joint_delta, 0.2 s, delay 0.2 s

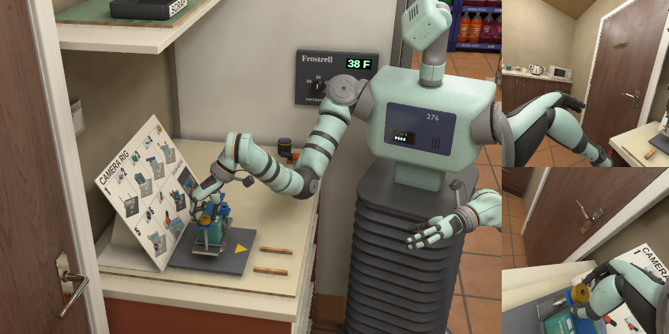R joints 52 9 30 91 17 -123 56, 579 -393 162, 0 0 -100, 75 -66 0, 20, tips 10 17 104, 14 61 105, 5 38 59. L joints 12 31 -16 135 45 -56 85, 434 88 183, 26 -86 -45, -95 -16 -25, 81, tips 13 10 103, 18 -89 104, 3 -89 105. Torso joints 280. Base. Camera 1554 294 952, -76 -43 -48, -49 87 -1

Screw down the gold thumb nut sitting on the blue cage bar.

R500500500500500500500486t487510500i513489500m500500500 B500500500
